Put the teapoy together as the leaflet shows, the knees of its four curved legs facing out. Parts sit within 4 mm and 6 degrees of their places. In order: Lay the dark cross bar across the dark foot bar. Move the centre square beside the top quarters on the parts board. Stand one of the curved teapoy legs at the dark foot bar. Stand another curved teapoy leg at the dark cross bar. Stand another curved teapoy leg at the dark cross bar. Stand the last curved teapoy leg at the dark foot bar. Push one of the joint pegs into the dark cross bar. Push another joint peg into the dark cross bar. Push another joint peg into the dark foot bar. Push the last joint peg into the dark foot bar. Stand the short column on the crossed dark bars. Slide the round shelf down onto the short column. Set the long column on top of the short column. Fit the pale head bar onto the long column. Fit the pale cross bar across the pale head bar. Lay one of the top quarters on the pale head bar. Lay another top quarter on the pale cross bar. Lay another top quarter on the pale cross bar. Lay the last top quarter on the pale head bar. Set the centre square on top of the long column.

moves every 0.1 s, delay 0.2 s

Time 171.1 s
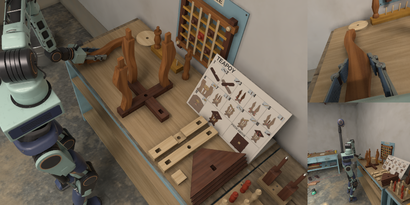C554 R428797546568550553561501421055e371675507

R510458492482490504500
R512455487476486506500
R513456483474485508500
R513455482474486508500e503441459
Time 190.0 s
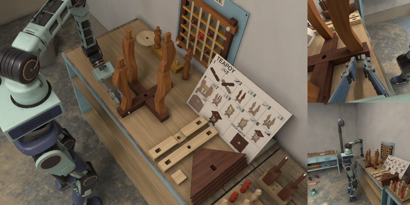C554 R462797469551554434421500439017e423673501

R498440503e498447482
R499437501e498446477
R500444500
R501452500
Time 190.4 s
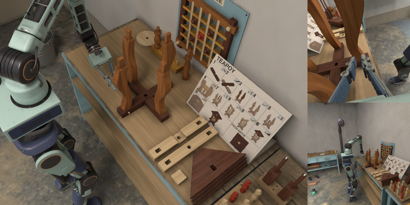C554 R459773472552555434421500438017e420654496

R500468500
R500480500
R501491500
hold
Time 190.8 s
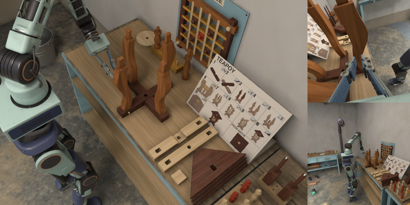C554 R459755472551555434421500439017e418636487

R500500500
hold
hold
hold
B500501500
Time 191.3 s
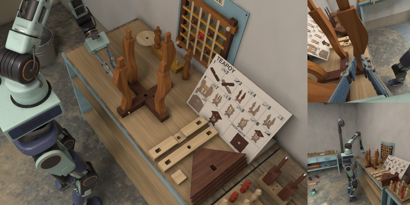C554 R459753472551554434421500439017e417635486

B500504500
B500508500
B500513500
B500517500
B500521500
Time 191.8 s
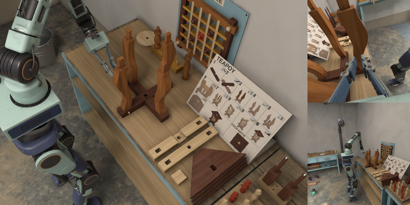C554 R458753473551554434421500439017e416635488

B500525500
B499528500
B499531500
B500533500
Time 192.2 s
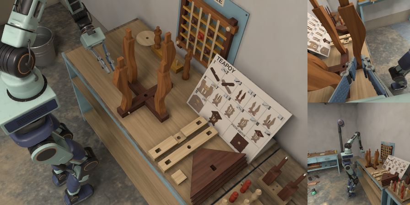C554 R453753480551554434421500439017e411635495

B500534500
B500536500
B500537500
B500537500
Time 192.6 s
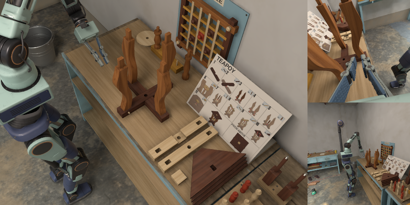C554 R444753492551554434421500439017e402635506

B500538500
B500537500
B500537500
B500535500
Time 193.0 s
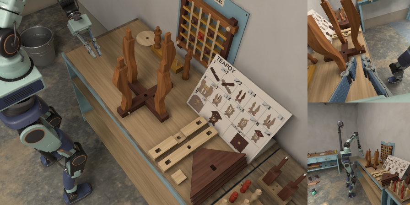C554 R434753505551554434421500439017e392635519

B500533500
B500530500
B499527500
B499523500
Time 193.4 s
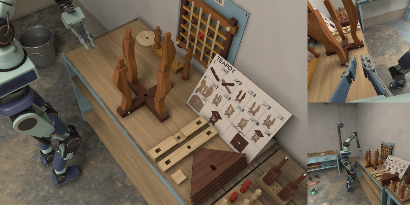C554 R426753516551554434421500439017e383635531

B500520500
B500516500
B500512500
B500508500
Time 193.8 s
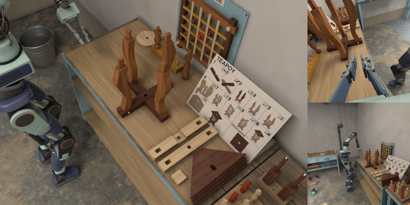C554 R418753525552554434421500439017e376635539

hold
hold
hold
hold
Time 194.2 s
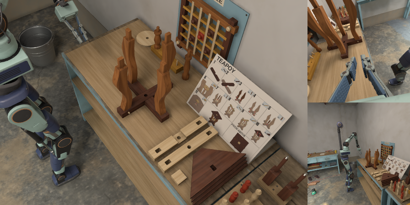C554 R416753528551554433421500439017e374635542

hold
R500501500
R500506500e500506500
R500515500e500515500
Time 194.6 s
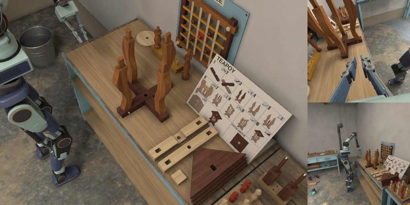C554 R416753528551554434421500439017e374635542

R500522500e500522501
R500526500e501525503
R500523500e500522502
R500520500e500520500
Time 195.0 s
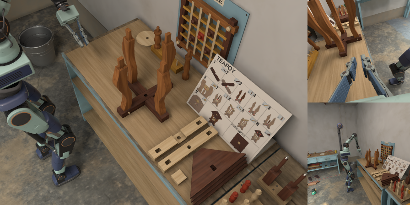C554 R416761528551554433421500439017e374641543

R500519500e500519499
R500520500e500520499
R500520501e500520499
R500516500e499517497
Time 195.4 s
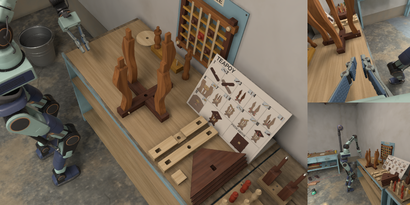C554 R416770528551554433421500439017e374650543

R500508500e499509497
hold
hold
hold
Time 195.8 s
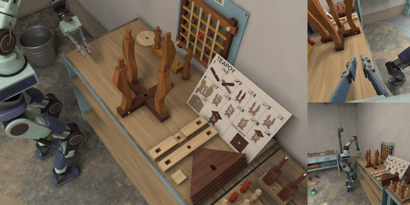C554 R416775528552554434421500439017e374657542

hold
R509500502504503498505
R520500504509506496500
R537500508517511493500
R550500512524516490500
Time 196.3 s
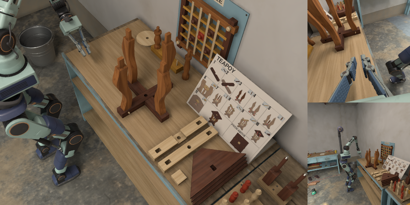C554 R417775528551555434420502440017e375657542

R558502514529518490500
R562504514532519490500
R564505512533520490500
R564505512534520491500
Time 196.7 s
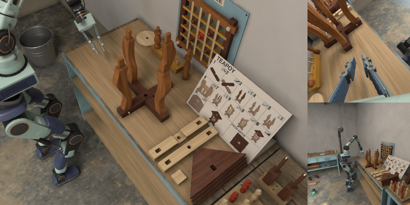C554 R437776533546569444411529464022e382653534

R562504511534520492500
R563503510534521494500
R563502510534521496500
R563502511535520498500
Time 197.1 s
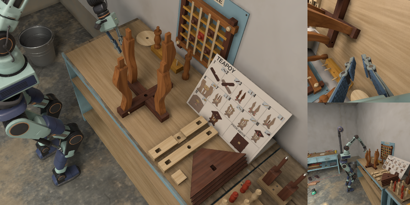C554 R465777538542585469413548513022e393651524

R561502514536518500500
R561502516535517501500
R554502516532514501500
R544502515527511501500
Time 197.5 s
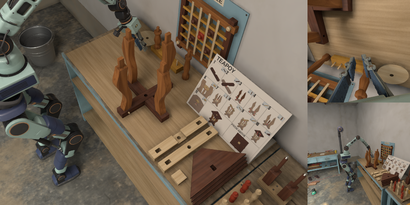C554 R492778542540591501426532559022e410655507

R530501510519507501500
R518501507513504501500
R508501504
hold
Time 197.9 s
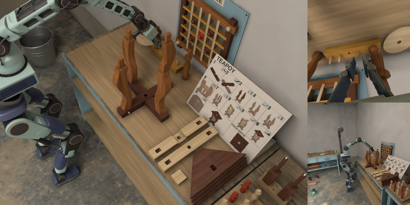C554 R512778547542587528438505578022e423667489

R499500502501500499500
hold
hold
hold
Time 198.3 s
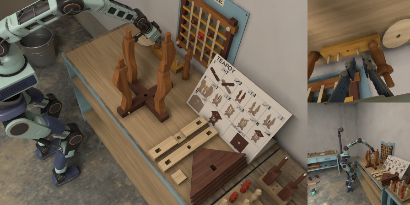C554 R514778548542585532439500579022e425669486

hold
R502505502
R505511503
R508515505499499500500
R509514505
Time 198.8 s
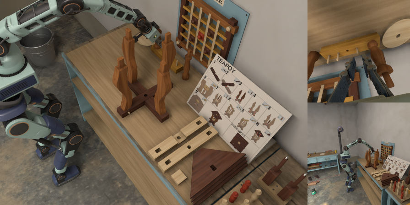C554 R514778548542585533439500579022e425669486

R506512505
R504509504
hold
hold
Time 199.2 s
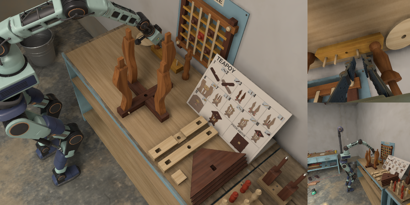C554 R518785550542585532438500579022e428676488

R500500500500500499478
hold
R500500500
hold
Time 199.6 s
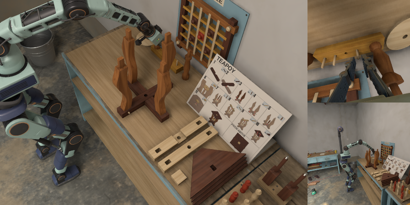C554 R518786551542585532438501579020e428677489

hold
hold
hold
hold
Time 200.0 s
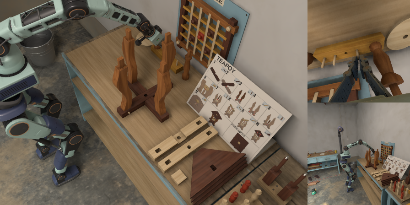C554 R518786551543585532438501579006e428677489

R500496500
R500491500
R500482500
R500476499
R498475496495497500500
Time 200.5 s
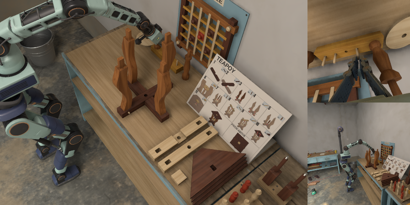C554 R518783551543585532439501579006e428676489

R495480492490493500500
R492488486481487499500e493489508
R489496480474481499500e492493515
R487504478469479499500e492497524
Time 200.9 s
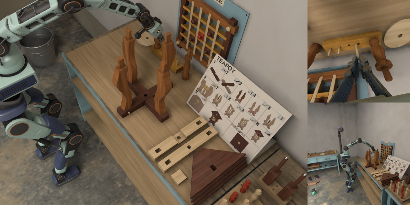C554 R517774549541587528435507575006e425669489

R485509478467478499500e492500530
R485515479467479500500
R485519480466479501500
R486522481466479503500
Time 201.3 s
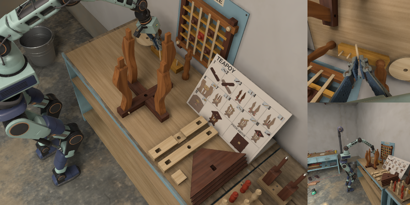C554 R511776539538592497415536538006e422667497

R486522481467479504500
R488523480467479505500
R490523480467479505500
R493525479467480505500
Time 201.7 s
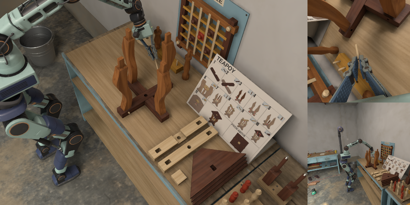C554 R504785530539585464408538490006e420674511

R495525479468482505500
R497523482471484505500
R498519486477487504500
R499514489484491503500
